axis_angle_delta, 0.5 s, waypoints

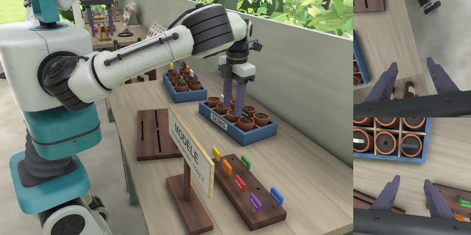R 531 -265 149, 3 2 -100, -18 -98 -3, 54. L 340 351 323, 0 -1 -100, -93 37 0, 65. Base. Camera -71 -824 563, 49 73 -49, 82 -57 -2

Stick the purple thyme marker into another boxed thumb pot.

right position: -11.4 -16.8 -0.9; rotation: 0.19 0.96 -0.21 15.6
left position: 0.0 0.0 0.0; rotation: 0.99 -0.11 0.04 0.1
base: 0.0 0.0 0.0
